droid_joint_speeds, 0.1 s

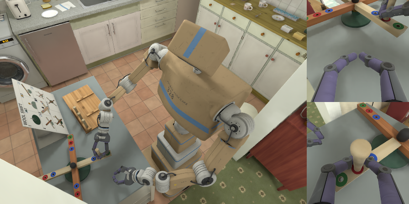R joints 36 17 -34 73 -42 -29 128, 563 -98 87, 56 52 -64, 68 -73 0, 0, tips 0 -8 144, 0 5 144. L joints 28 11 -34 73 -31 -25 115, 533 38 60, 57 -60 -56, -72 -69 0, 2, tips 0 10 146, 0 -9 147. Torso joints 610. Base. Camera 521 375 1100, -35 -49 -80, -82 57 1

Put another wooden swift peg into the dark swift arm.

[-0.08, 0.38, 0.28, 0.07, -0.23, 0.14, 0.12, 0.82, 0.000, -0.064, 0.011, 0.000, 0.070, 0.012, 0.00, 0.00, 0.00, -0.01, 0.00, 0.00, 0.00, 0.98, 0.000, 0.000, 0.000, 0.000, 0.000, 0.000, -0.001, 0.000, 0.000, 0.00]
